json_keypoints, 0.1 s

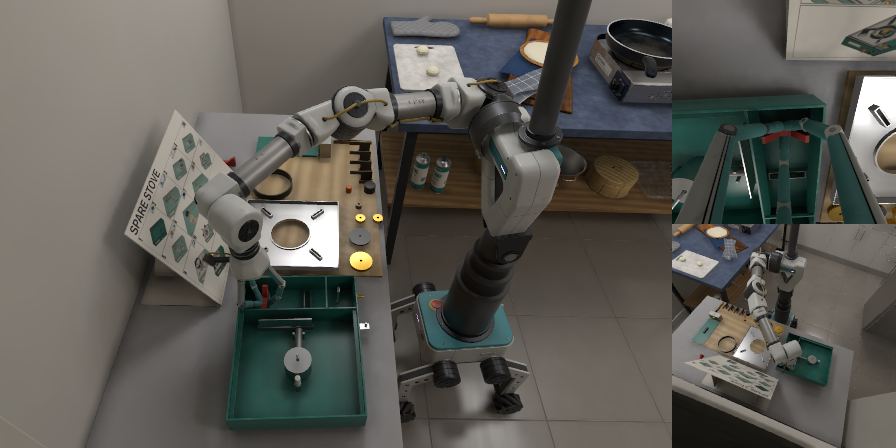R 652 166 32, -7 -2 -100, -57 -82 6, 5, tips 0 -6 198, 4 1 198, -15 8 200. Base. Camera 563 753 963, -9 -66 -75, -100 9 4
{"arm": {"points": [661.0, 168.1, 152.2, 659.5, 176.5, 31.8, 645.0, 155.7, 33.2], "thumb": [0.0, -5.9, 197.7], "index": [4.3, 1.2, 198.4], "middle": [-14.7, 8.3, 199.5]}, "base": [0.0, 0.0, 0.000]}

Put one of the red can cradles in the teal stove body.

{"arm": {"points": [661.4, 170.5, 151.2, 658.3, 176.8, 31.0, 646.9, 160.4, 32.1], "thumb": [0.0, 2.1, 194.7], "index": [-7.7, -4.8, 193.4], "middle": [-1.7, 0.3, 194.5]}}
